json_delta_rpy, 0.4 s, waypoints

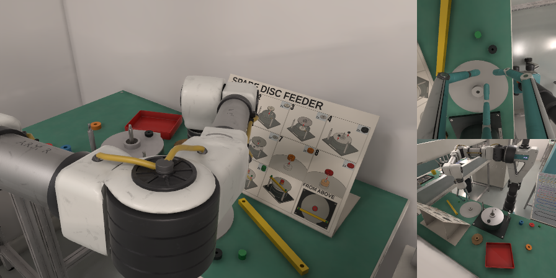R 400 -389 68, 0 1 -100, -79 62 0, 37, tips 0 -25 200, 21 12 200, -21 12 200. Base. Camera -64 -774 627, 67 54 -51, 62 -78 0

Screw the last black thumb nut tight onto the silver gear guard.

{"arm": {"position": {"x": -28.0, "y": -63.0, "z": -22.9}, "rotation": {"roll": -0.5, "pitch": 0.1, "yaw": 25.3}, "thumb": {"thumb_x": 0.0, "thumb_y": -0.1, "thumb_z": 0.0}, "index": {"index_x": 0.1, "index_y": 0.0, "index_z": -0.1}, "middle": {"middle_x": -0.1, "middle_y": 0.0, "middle_z": -0.1}}, "base": {"forward": -0.1, "left": -0.1, "turn_left": 0.0}}
